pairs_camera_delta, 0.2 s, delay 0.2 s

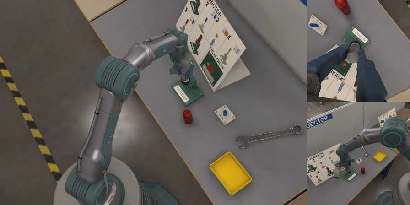R 119 -133 1702, 16 40 90, -81 -47 35, 26. Base. Camera 1680, -16 -41 -90

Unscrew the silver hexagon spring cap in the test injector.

position x=-1 y=+10 z=-5 rotation rx=-8.7 ry=-21.6 rz=-49.0 grip=-10 | base forward=+0 left=+0 turn_left=+0.0
